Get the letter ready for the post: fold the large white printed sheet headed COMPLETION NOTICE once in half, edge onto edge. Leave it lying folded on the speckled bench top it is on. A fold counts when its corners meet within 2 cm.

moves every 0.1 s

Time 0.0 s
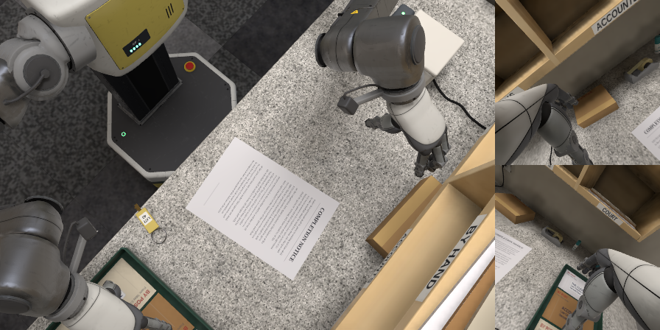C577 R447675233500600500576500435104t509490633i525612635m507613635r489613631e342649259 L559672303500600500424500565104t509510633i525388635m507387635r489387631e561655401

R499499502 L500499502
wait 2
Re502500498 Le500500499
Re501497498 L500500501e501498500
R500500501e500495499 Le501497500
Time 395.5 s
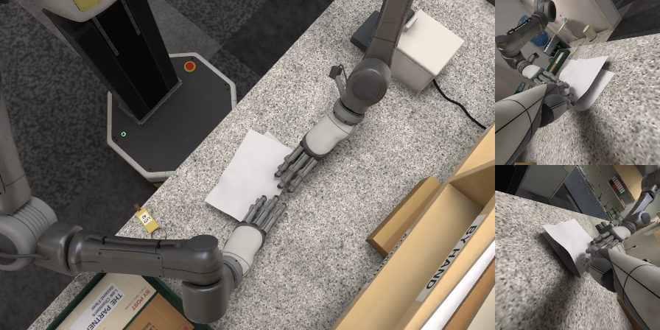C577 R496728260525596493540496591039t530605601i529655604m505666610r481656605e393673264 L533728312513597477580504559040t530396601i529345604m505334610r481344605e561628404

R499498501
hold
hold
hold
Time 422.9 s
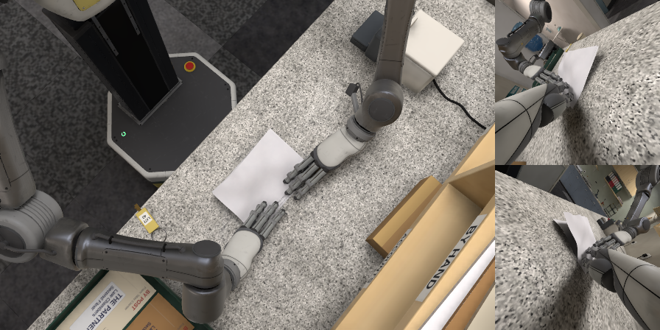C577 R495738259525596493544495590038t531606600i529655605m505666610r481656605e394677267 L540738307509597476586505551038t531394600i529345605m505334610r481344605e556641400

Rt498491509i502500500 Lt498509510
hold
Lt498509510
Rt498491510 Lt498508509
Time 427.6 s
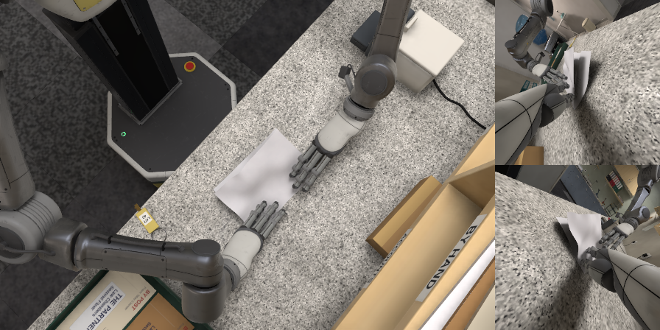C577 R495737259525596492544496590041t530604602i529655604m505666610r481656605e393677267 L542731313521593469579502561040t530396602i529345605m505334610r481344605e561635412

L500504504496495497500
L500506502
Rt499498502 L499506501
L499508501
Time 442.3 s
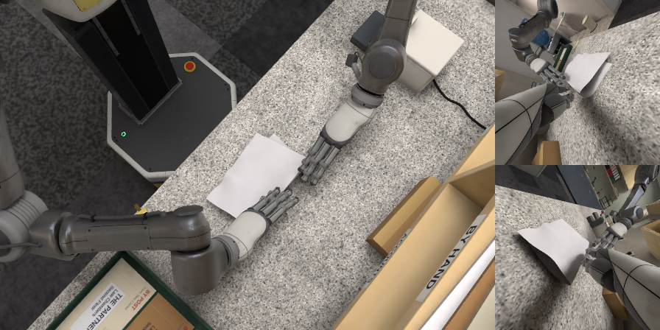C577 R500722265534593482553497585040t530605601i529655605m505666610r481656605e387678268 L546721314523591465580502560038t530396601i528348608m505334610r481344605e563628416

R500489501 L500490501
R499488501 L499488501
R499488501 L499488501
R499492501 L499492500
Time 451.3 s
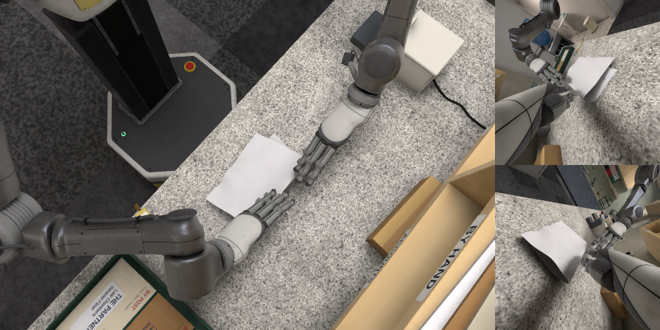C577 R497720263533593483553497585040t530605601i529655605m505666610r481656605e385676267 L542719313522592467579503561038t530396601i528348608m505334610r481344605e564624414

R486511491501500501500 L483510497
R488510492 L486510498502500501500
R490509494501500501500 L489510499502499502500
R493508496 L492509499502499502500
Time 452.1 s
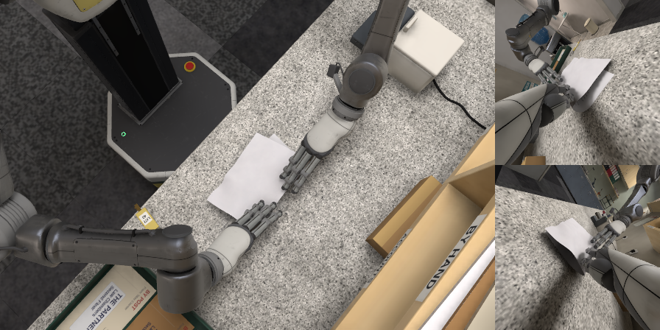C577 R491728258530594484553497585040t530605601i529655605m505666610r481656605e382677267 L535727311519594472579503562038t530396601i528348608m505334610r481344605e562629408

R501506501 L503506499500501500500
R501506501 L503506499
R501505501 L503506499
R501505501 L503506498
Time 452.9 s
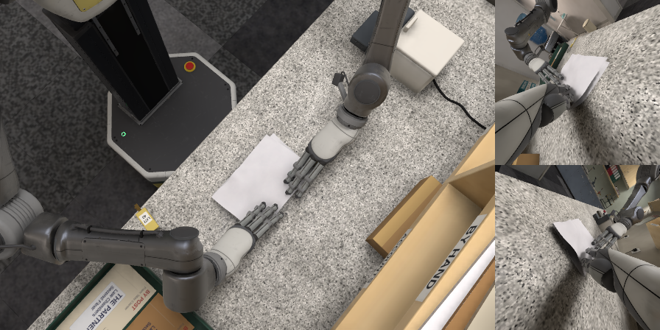C577 R492733258530594484553497585040t530605601i529655605m505666610r481656605e383679269 L538733309518594472580503560038t530396601i528348608m505334610r481344605e560636406

R501505500 L503505498
R502505499 L504505497
R502505499 L503505498
L502503499
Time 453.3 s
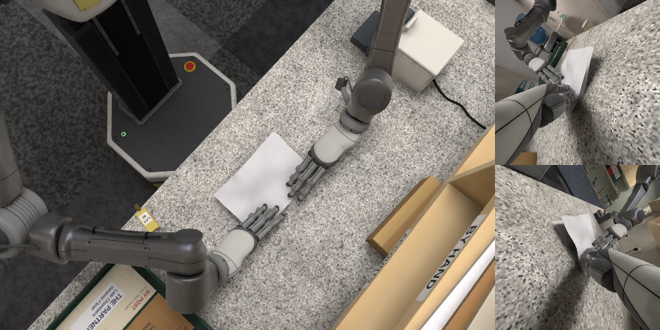C577 R493736258530594484553497585040t530605601i529655605m505666610r481656605e385679269 L540736308517594471580503559038t530396601i528348608m505334610r481344605e559638405

hold
hold
hold
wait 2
R500501501
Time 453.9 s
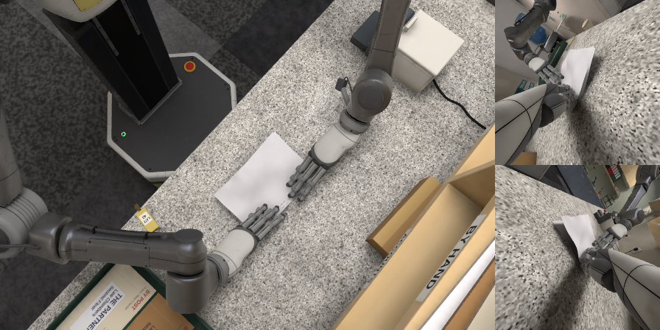C577 R493736258530594484553497585040t530605601i529655605m505666610r481656605e385679269 L540736308517594471580503559038t530396601i528348608m505334610r481344605e559639405

R500503501
R500504501
R499504501
R499503502500500500500 L500495501
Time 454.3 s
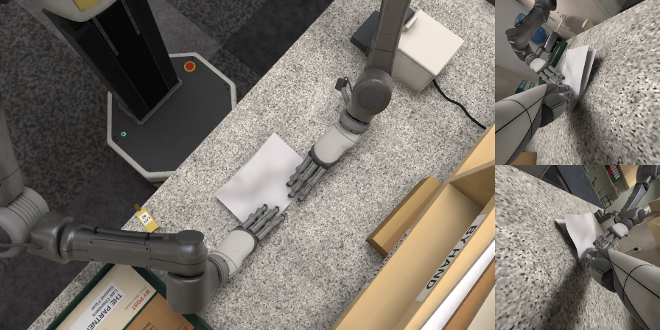C577 R493737257531594485553496585039t531606599i529656604m505666610r481656605e385680270 L540736308517594471580503559038t530396601i528348608m505334610r481344605e559639405

Ri499499500 L500492501499501499500
Ri499499500 L499490499499501497500
Ri500499499 L498491498498502495500
Rt499498502i500499499 L497490493498502493500
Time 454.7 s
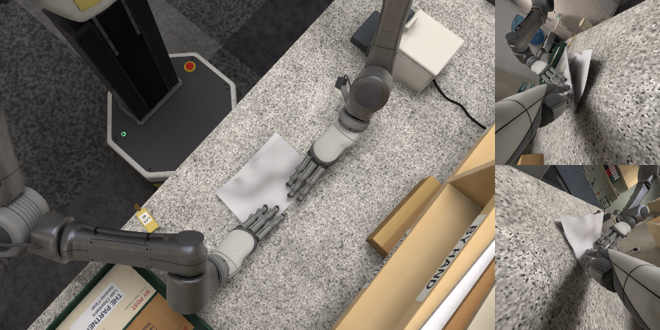C577 R493737258531594486553496585038t531606599i528654606m505666610r481656605e385680270 L540732307522593469582500558038t530396601i528348608m505334610r481344605e559635405

Rt499497503i501499498 L496491489497503492500
L496491486497503491500
R499501500i501502495 L496493486497503492500
Rt500499502i501501497 L496494489497503492500
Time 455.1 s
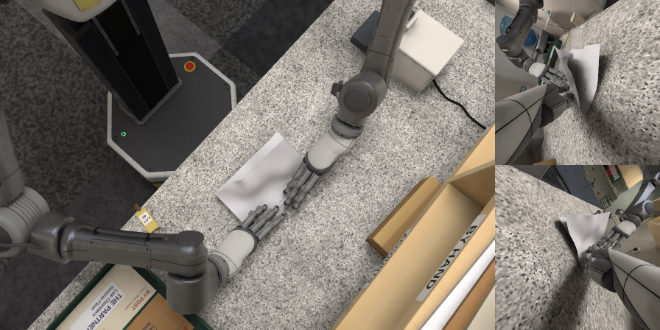C577 R493738258531594485553496585038t531606599i529655602m505666610r481656605e385680270 L539729301531588464584492554038t530396601i528348608m505334610r481344605e559631399

Ri501500500 L497497494497503492500
Rt499497504i500499502 L498500497
Rt499496505i500500502 L499505500
Ri499498504 L500507501
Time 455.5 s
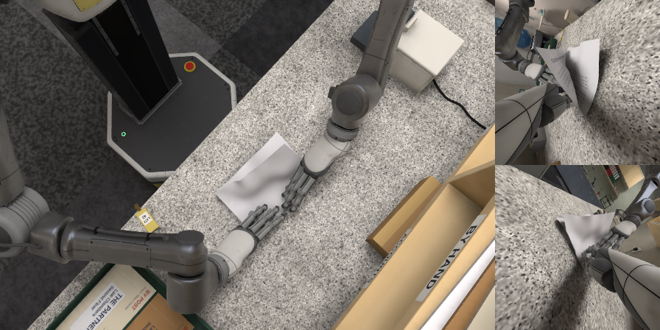C577 R493738258531594485553496585038t531607599i529655603m505666610r481656605e385680270 L539730299535585462584489553038t530396601i528348608m505334610r481344605e558630396

Ri500499503 L500507501
Rt499495505i500500501 L500505501
Rt499495505 L500504501
Rt498494506 L499504501
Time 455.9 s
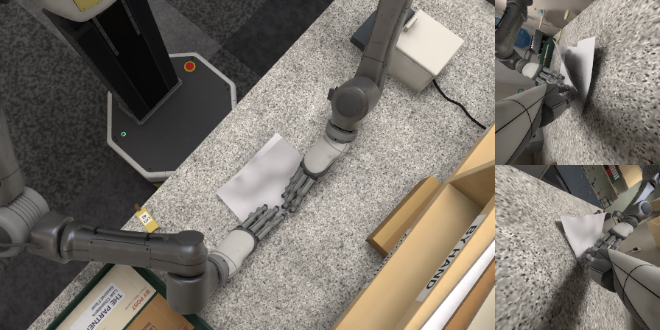C577 R493738258531594485553496585039t531605599i529655605m505666610r481656605e385680270 L539732299535585462584489553039t530396601i528347608m505334610r481344605e558633396

Rt499497504 L499504501i501497496
Rt499495506 Li502497495
Rt499495506 Li503497495
Rt499496505 Li504497494
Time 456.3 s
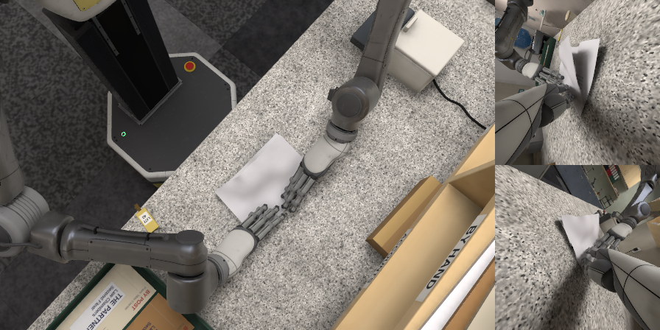C577 R493737258531594485553496585039t531605600i529655605m505666610r481656605e385680270 L539733299534586461584490553039t530396601i526346606m505334610r481344605e557635397

Li505497494
L499500501501500498500i505497494
Li505497493
L499500501i505496492
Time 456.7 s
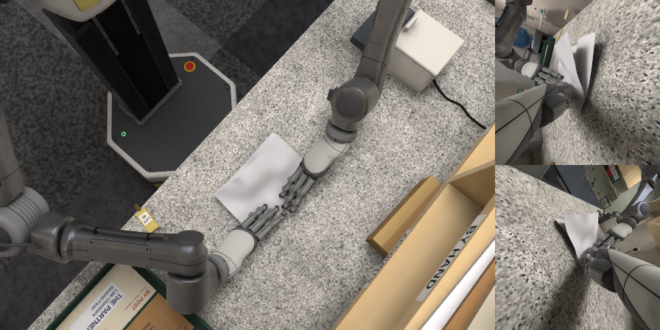C577 R493737258531594486553496585039t531605600i529655605m505666610r481656605e385680270 L539733299535586462584489553041t530396601i530343601m505334610r481344605e557634397

L501500503i503497493
L503500505i501499498
L504499506i498505507
Ri500499500 L504499506i497506509
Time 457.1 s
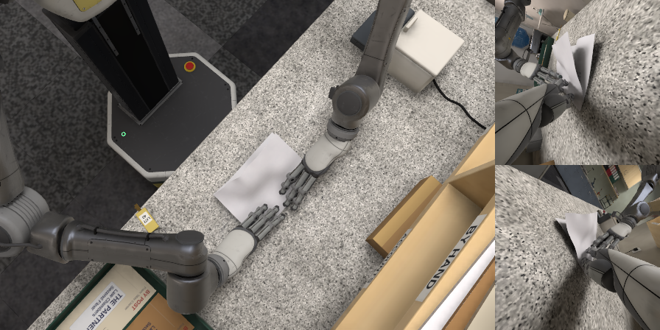C577 R493737258531594485553496585039t531605600i529655605m505666610r481656605e385680270 L540733301536585462584488553041t530396601i530343600m505334610r481344605e558634397

L505499506i497505508
L505500506
L505500505
L504500505i501503504
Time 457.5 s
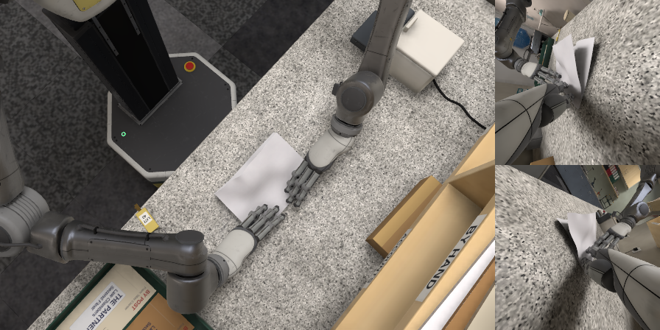C577 R493737258531594485553496585039t531605600i529655604m505666610r481656605e385680270 L542733303535586462584489553040t530396601i527344603m505334610r481344605e559634400

L505500505i502503504
L505500506
L505500506i503503504
L504501506
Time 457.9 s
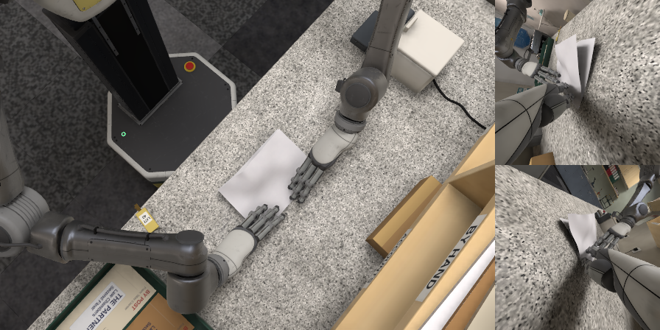C577 R493737258531594485553496585039t531605600i529655604m505666610r481656605e385680270 L544733305535585462584489553040t530396601i527344604m505334610r481344605e559634403

Ri500500501 L504501506
L504500506i504502502
L505500506
L505501505
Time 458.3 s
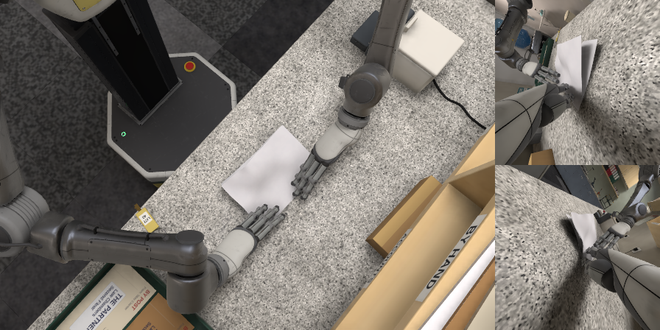C577 R493737258531594485553496585039t531605600i529655605m505666610r481656605e385680270 L545733307535586462584489553040t530396601i528345605m505334610r481344605e560635405

L504501505i504502501
Rt499496504 L504501505i504502501
Li504502500
Rt499495505
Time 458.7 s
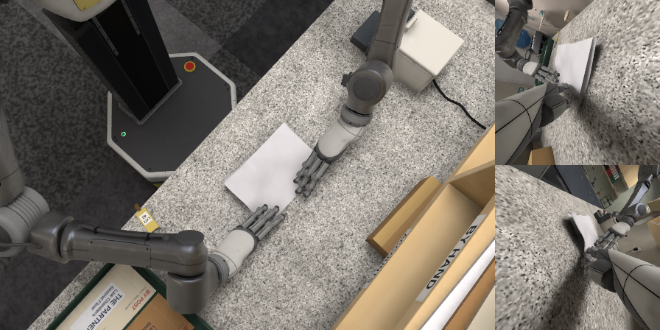C577 R493738258531594485553496585039t531605599i529655605m505666610r481656605e385680270 L547733308535586462584489553040t530396601i529345604m505334610r481344605e560635407

Rt499495507 Li504500498
Li504502500
Rt499496505 Li503503502
Rt500498501 Li502504504
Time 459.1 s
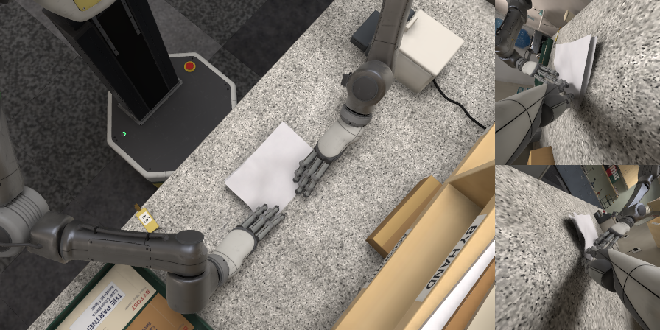C577 R493737258531594485553496585039t531605600i529655605m505666610r481656605e385680270 L547733308535586462584489553040t530396601i530345602m505334610r481344605e560635407

hold
Rt500499501 Li501504505
Li501504506
Rt500501501 Li501505506
Rt500501499 Li501504505
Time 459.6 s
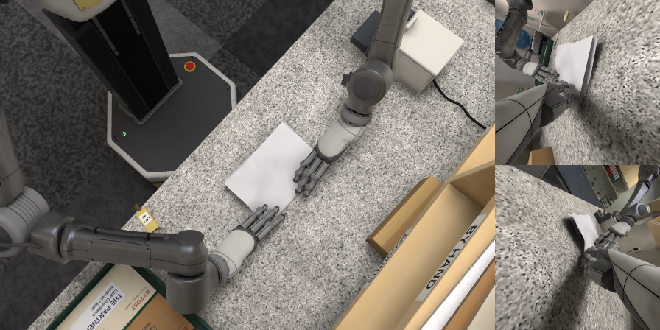C577 R493738258531594485553496585039t531605599i529655604m505666610r481656605e385680270 L547733308535586462584489553040t530396601i530345604m505334610r481344605e560635407

Rt501502497 Li501503504
Rt500501498 Li500502504
Rt500499503
Ri501499501
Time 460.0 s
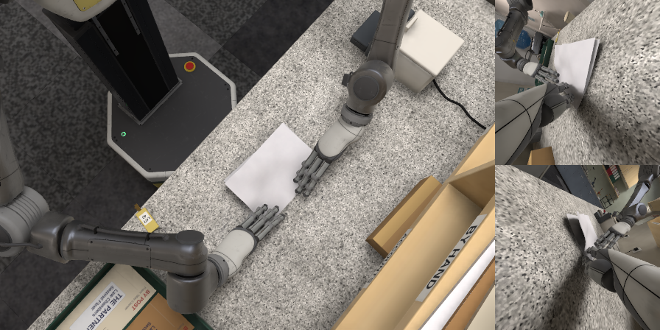C577 R493738258531594485553496585038t531607598i528655604m505666610r481656605e385680270 L547733308534586462584490553040t530396601i529345605m505334610r481344605e560635407

Rt499498503
Rt499498503 Li502503503
Rt499497504i502499501 Li502503502
hold
